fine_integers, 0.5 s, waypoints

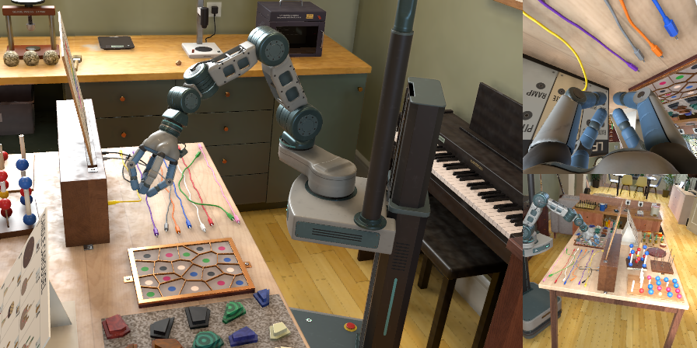R 548 271 114, 25 56 -79, -42 80 43, 23, tips 0 -21 158, 21 0 158, 0 20 157, -20 0 157. Base. Camera 37 1670 925, 12 -88 -45, -98 -17 7
54834,27070,11401,-4830,26212,7535,2250,0,-2116,15785,2075,0,15790,0,2034,15711,-2050,0,15718,0,0,0

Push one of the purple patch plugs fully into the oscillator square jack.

52565,28470,9949,-12840,25541,8001,2258,0,-2111,15787,2063,0,15793,0,2038,15688,-2050,0,15677,1,0,0
